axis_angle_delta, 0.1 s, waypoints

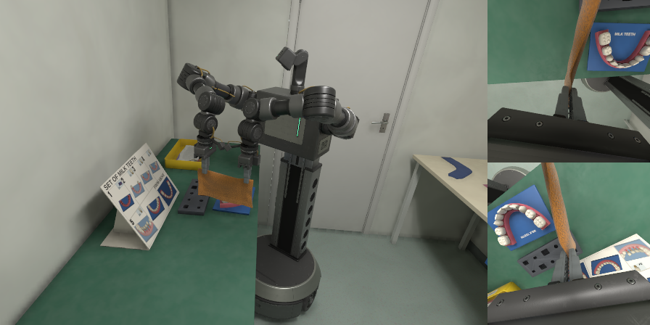R 528 -127 1032, 0 0 -100, 95 31 0, 4. L 469 50 1032, 0 0 -100, -95 -31 0, 4. Base. Camera 1292 653 1588, -72 -55 -43, -62 78 6

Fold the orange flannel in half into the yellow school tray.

right position: 0.0 -0.1 0.1; rotation: 0.13 -0.18 0.98 0.2; gripper: 0.0
left position: 0.0 0.0 0.0; rotation: 0.85 0.52 -0.06 0.1; gripper: 0.0
base: 0.0 0.0 -5.2
